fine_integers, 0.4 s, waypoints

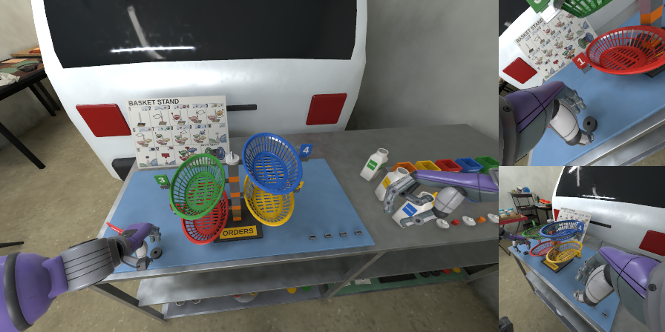R 310 -331 1055, -17 47 -87, 94 34 0, 17, tips 15 31 124, 24 63 125, 6 63 125, -10 40 66. L 395 248 834, 0 0 -100, -100 1 0, 46, tips 15 -16 124, 23 -77 125, 6 -77 125, -10 -40 66. Base. Head -6 44. Camera 136 -9 1387, 72 -8 -69, -11 -99 0
30996,-33124,105515,-15420,-21971,-4170,1692,1474,3102,12380,2413,6295,12503,611,6294,12530,-990,4031,6558,39519,24806,83410,22115,-22282,50,4625,1521,-1602,12440,2347,-7715,12515,630,-7739,12546,-995,-4029,6589,0,0,0,-1075,7604

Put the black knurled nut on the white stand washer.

30999,-33106,105500,-15418,-21971,-4169,1653,1516,3090,12381,2416,6299,12502,655,6292,12526,-992,4030,6568,39529,24774,80569,22110,-22292,66,4644,1522,-1592,12439,2342,-7681,12515,625,-7690,12559,-994,-4037,6589,24,-18,1,-1103,7596
